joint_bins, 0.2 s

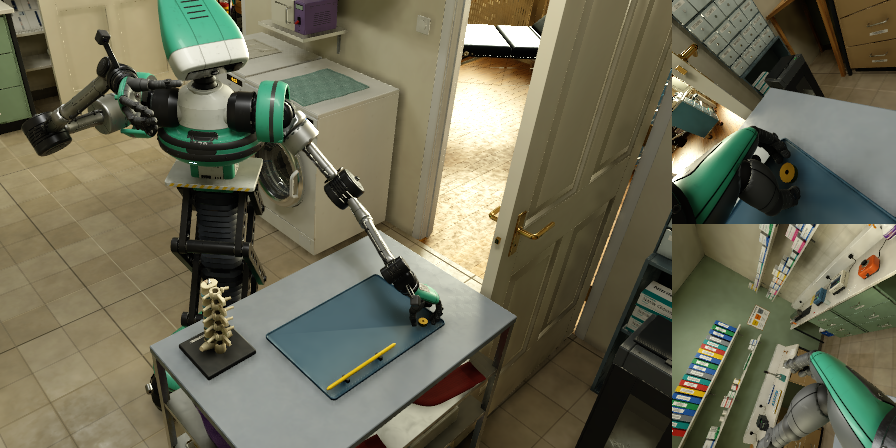R joints 92 32 -50 106 -128 57 -37, 511 45 701, 27 96 10, 94 -24 -24, 96, tips 15 -12 123, 21 106 124, 4 106 125, -13 107 122, -28 104 102. L joints 24 45 -3 51 6 -81 91, 385 682 19, -1 0 -100, 35 -94 0, 41, tips 15 -19 124, 23 -75 126, 6 -75 126, -10 -40 66, -21 -39 60. Torso joints 343. Base. Camera 1652 445 1190, -83 -2 -56, -6 100 5

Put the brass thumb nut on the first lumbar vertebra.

128 128 128 128 128 128 128 255 128 128 128 128 128 128 128 128 128 128 128 128 128 128 128 128 128 128 128 128 128 128 103 128 126 128 128 130 128 128 130 128 128 128 128 128 128 128 128 128 128 128
